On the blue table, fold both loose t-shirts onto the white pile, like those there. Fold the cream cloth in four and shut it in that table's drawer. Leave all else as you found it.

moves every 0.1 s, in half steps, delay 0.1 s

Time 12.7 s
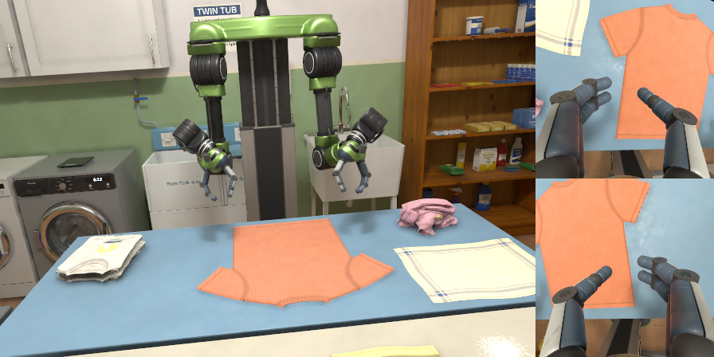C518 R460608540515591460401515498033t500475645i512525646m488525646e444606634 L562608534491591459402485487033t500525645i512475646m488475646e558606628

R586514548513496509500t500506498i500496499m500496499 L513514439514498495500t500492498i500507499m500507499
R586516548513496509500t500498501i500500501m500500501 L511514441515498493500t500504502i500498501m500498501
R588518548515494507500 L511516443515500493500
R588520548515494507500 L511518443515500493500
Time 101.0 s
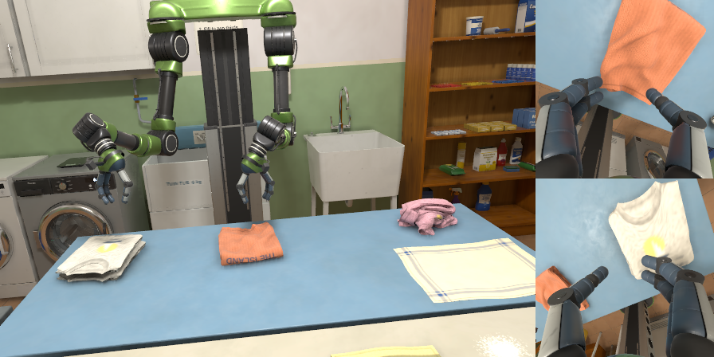C518 R377602527503598481407510536045t500468645i512531646m488531647e391579619 L484617553499600491411495455059t500539646i512462646m488463646e511583650

hold
hold
hold
hold
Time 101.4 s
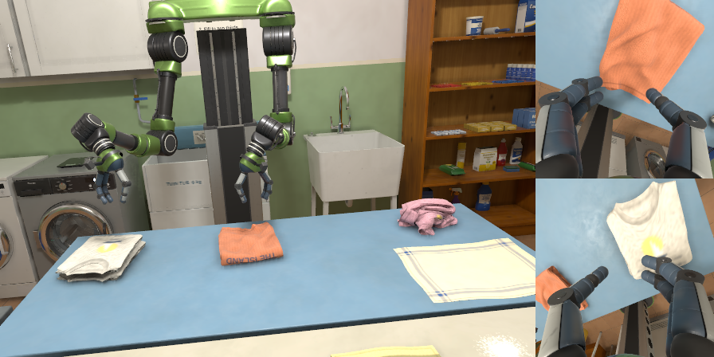C518 R375602528503598480407510536045t500468645i512531646m488531647e391579619 L482617554499600490411495455059t500539646i512462646m488463646e511583650

R516500511500502500500t500502500i500499500m500499500 L508502503500496500500t500495500i500505500m500505500
R529502523502506500500t500506499i500496499m500495499 L513504508502492500500
R551506537504510499500t500502500i500498500m500498500 L520508511504484501500t500495500
R570508546504514499500t500507498i500494499m500494499 L528512515504478501500t500495500i500505500m500505500
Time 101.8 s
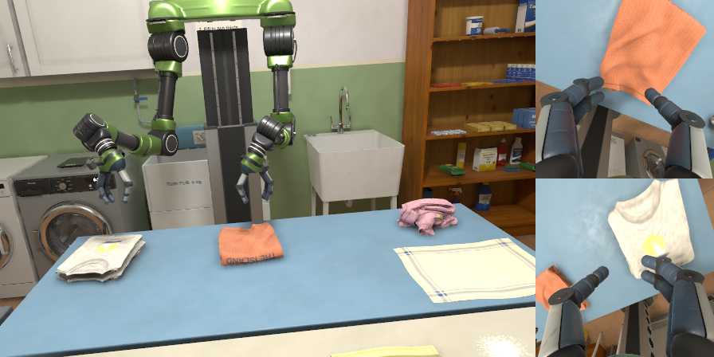C518 R378602529503598481408510538040t500471645i512529646m488528646e393580622 L484617554499600491412495452052t500535646i512466646m488466646e511583651

R583512552504516499500t500498501i500500501m500501501 L532516515504474501500t500496500i500505500m500504500
R589516553504518499500 L532518513504474501500t500496499i500503500m500503500
R591520551506518499500t500496501 L530518513506472501500t500488497i500508499m500508499
R591522549506518499500i500501500 L526518512506472501500t500496499i500502500m500502500
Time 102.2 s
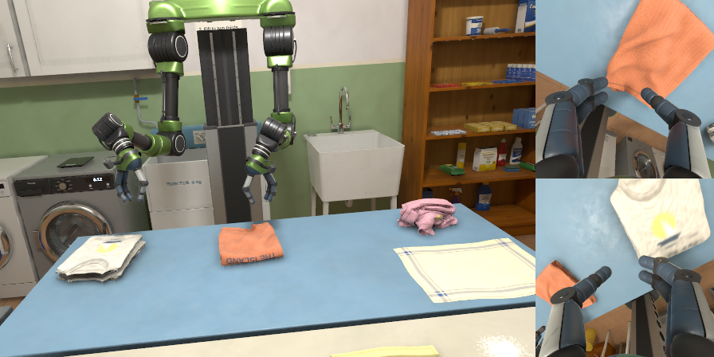C518 R391605537502599483412509546040t500471646i512528647m488528647e399583632 L489620556500600494419496441043t500530645i512470646m488470646e512584654

R590524547506518499500m500501500 L522520512506472501500t500492499i500507499m500506499
R590528545507520497500 L520520511506472501500t500505502i500498501m500498501
R590530543505520497500 L516522511504472501500
R591532539505520497500 L514522510504472501500t500506501
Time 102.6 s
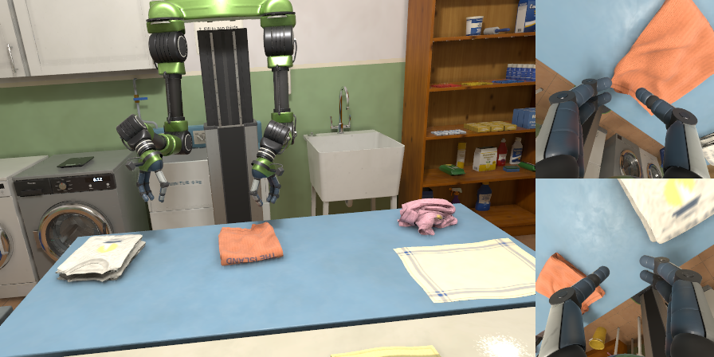C518 R405609544501599487417508556042t500470645i512529647m488529647e403584643 L492623557500600497430498429035t500525645i512474646m488474646e512584657

R591534537504518499500 L511524510504472501500i500498500m500498500
R592536533506518499500 L505524507504474501500
R591540529506516499500 L501524506502476500500
R589542527506516499500 L499524506502478500500
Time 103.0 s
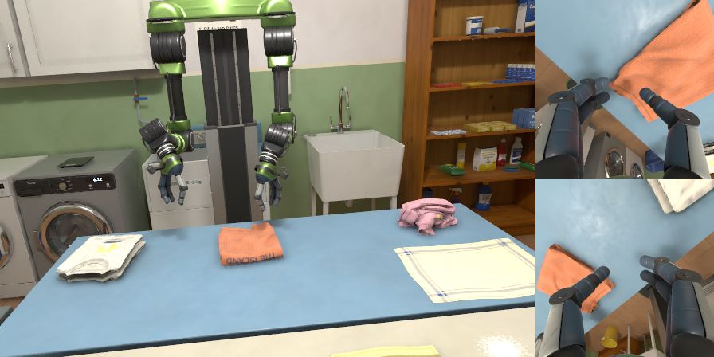C518 R420615549500600490424506564042t500470645i512529647m488529647e404584650 L494627559500600500441500419041t500530645i512471647m488471647e513584658

R589546525506514499500 L497526508500480500500
R587550524506514499500 L495526507500482500500
R586554522506512499500 L493526507500484500500
R584556520506512499500 L491526507500484500500
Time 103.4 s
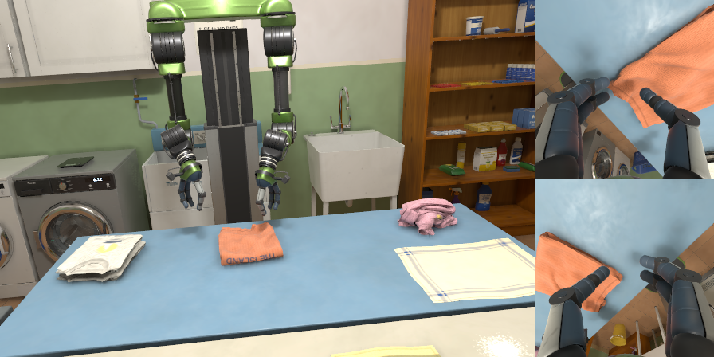C518 R434622553499600494429504571042t500470645i512529647m488529647e403584651 L493631559500600500451500413042t500530645i512471647m488471647e513584660

R582558517506512499500 L489526504500484500500
R579560513504514499500 L485526504500484500500
R571554512504512499500 L485524504498486500500
R559548510504510499500 L487520504498488500500
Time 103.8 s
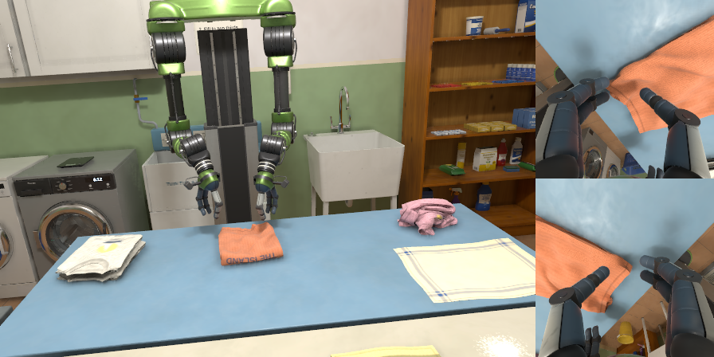C518 R447632555499600498435501576042t500470645i512529647m488529647e403584649 L491636560500600501459500409042t500530645i512471647m488471647e513584661

R545536507 L489516504500490500500
R532526505502506498500 L491510503500492500500
R520516503 L493506503
hold
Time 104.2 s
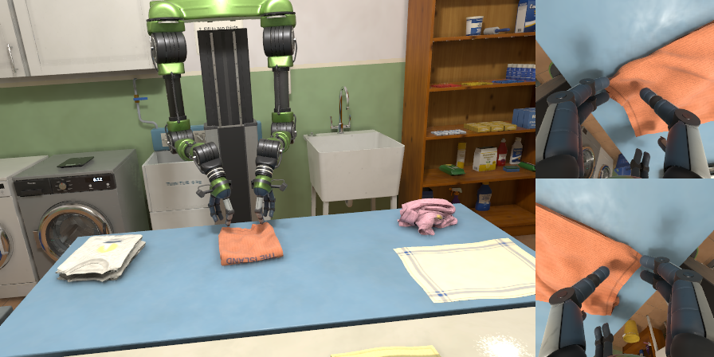C518 R454638556500600500438500578042t500470645i512529647m488529647e404584647 L490638560500600500464500407042t500530645i512471647m488471647e513584661

hold
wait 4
R498500502
hold
hold
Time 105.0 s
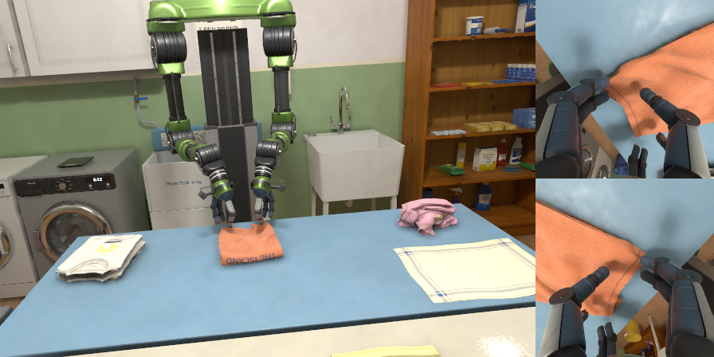C518 R455639556500600500438500579042t500470645i512529647m488529647e404584647 L489639560500600500464500407042t500530645i512471647m488471647e513584661

hold
R498502500 L500504500
R498508500 L500508500
R500514498 L498514498
R501520496 L497520495
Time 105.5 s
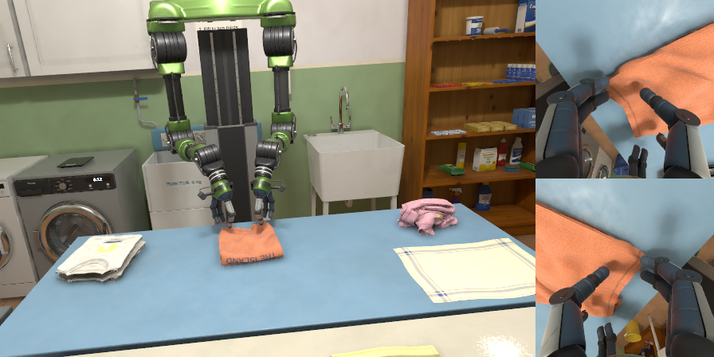C518 R455639556500600500438500579042t500470645i512529647m488529647e404584647 L489640560500600500464500407042t500530645i512471647m488471647e513584661

R501524496500502500500 L497524495
R499524496 L497526495
R501526496 L497526495
R501524496498502500500 L497524495
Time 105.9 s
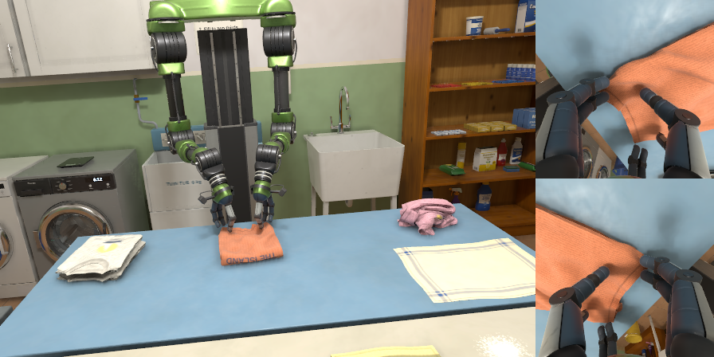C518 R455643555500600500439500579042t500470645i512529647m488529647e404584646 L489643559500600500464500407042t500530645i512471647m488471647e512584660

R501522496 L496522497
R501518496 L498518498498500500500
R500514498 L498514500
R500510500 L498510500
